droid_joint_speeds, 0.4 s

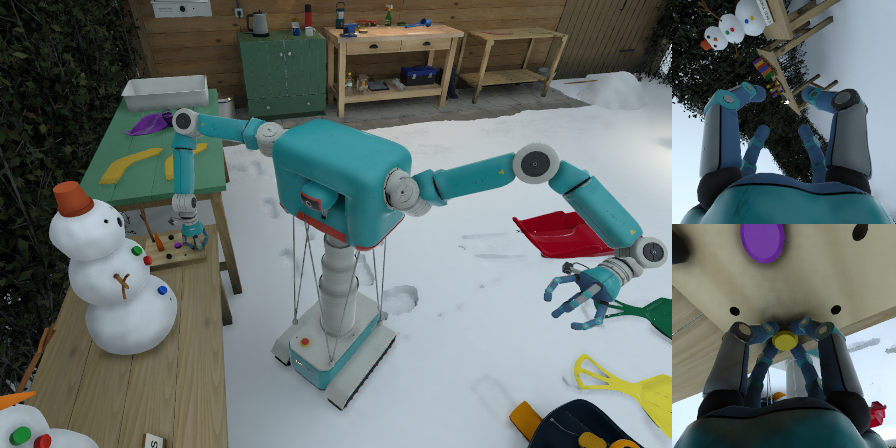R joints 73 86 -121 107 82 -34 -122, 321 -485 43, 0 1 -100, -94 35 0, 23, tips 0 -17 123, 18 0 124, 0 19 123, -18 0 123. L joints 44 134 -117 72 36 93 72, 151 712 416, 82 -39 -42, -49 -11 -86, 56, tips 0 34 123, 34 0 123, 0 -35 123, -35 0 123. Torso joints 384. Base. Camera 835 623 1028, -62 -48 -62, -62 79 1

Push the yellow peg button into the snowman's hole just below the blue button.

[0.08, 0.11, 0.02, 0.10, 0.01, -0.10, -0.02, 0.96, 0.000, 0.046, -0.041, -0.060, 0.000, -0.063, 0.000, -0.060, -0.060, 0.060, 0.000, -0.063, 0.00, 0.00, 0.00, 0.00, 0.00, 0.00, 0.00, 0.56, 0.000, 0.000, 0.000, 0.000, 0.000, 0.000, 0.000, 0.000, 0.000, 0.000, 0.000, 0.000, 0.000, 0.000, 0.000, 0.000]
